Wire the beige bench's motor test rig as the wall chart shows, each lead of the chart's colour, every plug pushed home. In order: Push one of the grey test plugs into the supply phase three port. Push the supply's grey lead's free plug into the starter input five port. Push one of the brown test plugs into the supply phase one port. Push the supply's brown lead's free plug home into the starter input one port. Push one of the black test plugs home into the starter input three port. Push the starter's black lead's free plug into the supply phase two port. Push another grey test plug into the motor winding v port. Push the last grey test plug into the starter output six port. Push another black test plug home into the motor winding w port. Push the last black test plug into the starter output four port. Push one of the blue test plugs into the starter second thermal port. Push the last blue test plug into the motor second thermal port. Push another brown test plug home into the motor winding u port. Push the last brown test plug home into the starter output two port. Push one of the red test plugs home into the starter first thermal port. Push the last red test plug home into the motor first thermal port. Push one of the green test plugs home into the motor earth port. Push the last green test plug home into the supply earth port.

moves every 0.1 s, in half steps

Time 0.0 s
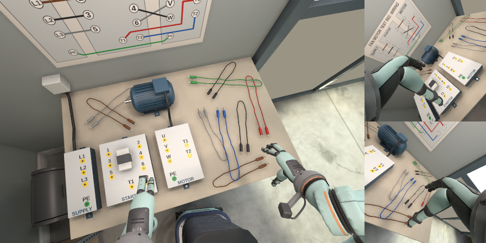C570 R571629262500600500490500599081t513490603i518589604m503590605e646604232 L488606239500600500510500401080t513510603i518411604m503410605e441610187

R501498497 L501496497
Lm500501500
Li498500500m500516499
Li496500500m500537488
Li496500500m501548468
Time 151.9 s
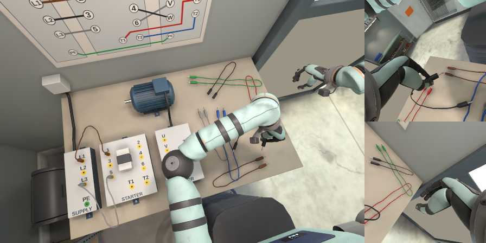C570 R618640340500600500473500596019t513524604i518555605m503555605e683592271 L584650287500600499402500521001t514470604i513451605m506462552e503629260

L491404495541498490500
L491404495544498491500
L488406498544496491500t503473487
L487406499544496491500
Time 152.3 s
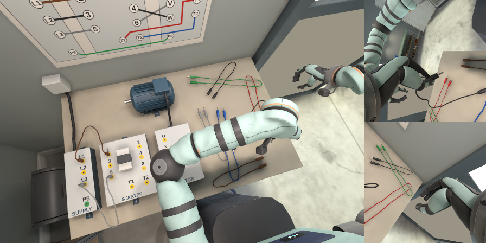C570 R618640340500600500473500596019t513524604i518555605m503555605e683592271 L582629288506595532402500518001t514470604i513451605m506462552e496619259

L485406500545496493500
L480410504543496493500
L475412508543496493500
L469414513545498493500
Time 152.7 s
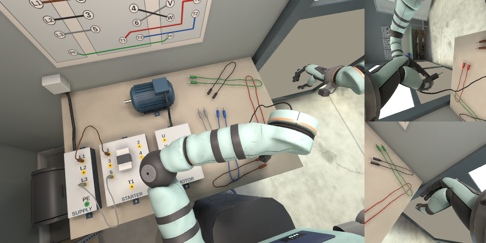C570 R618640340500600500473500596019t513524604i518555605m503555605e683592271 L578609291509578562401500515001t514470604i513451605m506462552e491611257

L457420522543498493500t502479491i504522490
L446428531541496494500t501484494i503517493
L439440536538496493500t502481492i504520491
L436450539533496495500t502478490i504523489
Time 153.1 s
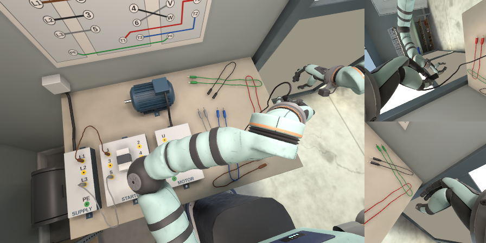C570 R618640340500600500473500596019t513524604i518555605m503555605e683592271 L566594299511556582401500513001t514470604i513451605m506462552e485611253

L438456538523498497500t503475488i505525487
L446464533513498499500t502478490i504523489e489514494
L466478518t502481492i504521491
L491490504502500499500t502483493i503519492
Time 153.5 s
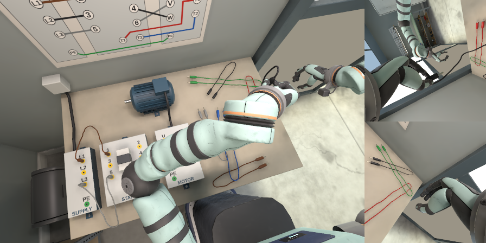C570 R617640340500600500473500596019t513524604i518555605m503555605e683592271 L557588306511549587401500512001t514470604i513451605m506462552e481613251

L499496498t501486495i502516494
Lt501488496i502514495
hold
hold
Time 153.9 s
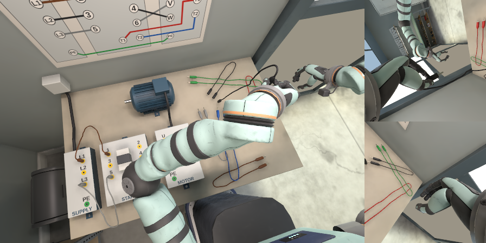C570 R618640340500600500473500596019t513524604i518555605m503555605e683592271 L557588306511549587401500512002t514471604i513451605m506462552e481614251

hold
hold
hold
L501498497
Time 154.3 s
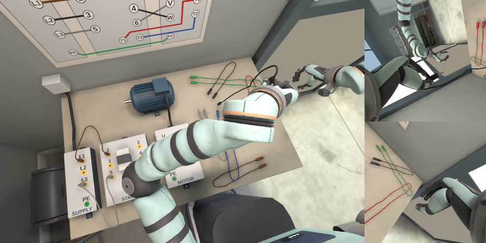C570 R618640340500600500473500596019t513524604i518555605m503555605e683592271 L557588306511549587401500512002t514471604i513451605m506462552e481614251

hold
L498498496
hold
hold
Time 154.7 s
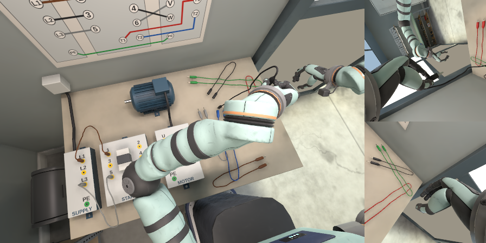C570 R618640340500600500473500596019t513524604i518555605m503555605e683592271 L557588306511549587401500512002t514471604i513451605m506462552e481614251

B500502500
B500511500
B501524500
B501538500
